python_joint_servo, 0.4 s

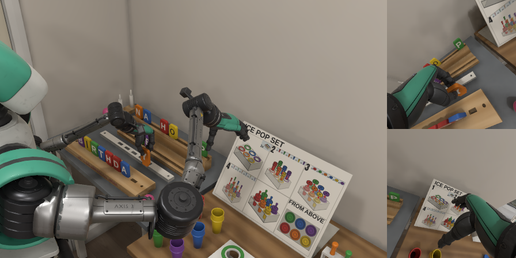R joints 78 27 -68 87 42 -75 60, 622 -52 309, 13 11 -99, 99 -4 12, 96, tips 15 -12 123, 21 106 124, 4 106 125, -13 107 122, -28 104 102. L joints 13 25 -15 118 7 -90 37, 475 226 148, -1 0 -100, -96 -27 1, 7, tips 15 -34 124, 23 -56 125, 7 -56 125, -10 -42 56, -22 -42 51. Torso joints 346. Base. Camera -9 -835 993, 46 70 -54, 84 -53 2
right.servo_j([1.358, 0.473, -1.183, 1.510, 0.736, -1.310, 1.043])
right.gripper.move(0.096)
right.move_thumb(0.015, -0.012, 0.123)
right.move_index(0.021, 0.106, 0.124)
right.move_middle(0.004, 0.106, 0.125)
right.move_ring(-0.013, 0.107, 0.122)
right.move_little(-0.028, 0.104, 0.102)
left.servo_j([0.223, 0.439, -0.263, 2.051, 0.122, -1.570, 0.642])
left.gripper.move(0.007)
left.move_thumb(0.015, -0.034, 0.124)
left.move_index(0.023, -0.056, 0.125)
left.move_middle(0.007, -0.056, 0.125)
left.move_ring(-0.010, -0.042, 0.056)
left.move_little(-0.022, -0.042, 0.051)
torso.move(0.346)
base.move(0.000, 0.000, 0.000)

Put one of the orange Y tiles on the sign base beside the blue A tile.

right.servo_j([1.357, 0.472, -1.184, 1.510, 0.735, -1.310, 1.043])
left.servo_j([0.012, 0.486, -0.261, 2.177, 0.068, -1.505, 0.718])
left.gripper.move(0.000)
left.move_thumb(0.017, -0.048, 0.119)
left.move_index(0.022, -0.049, 0.122)
left.move_middle(0.006, -0.049, 0.122)
left.move_ring(-0.010, -0.043, 0.056)
left.move_little(-0.021, -0.041, 0.052)
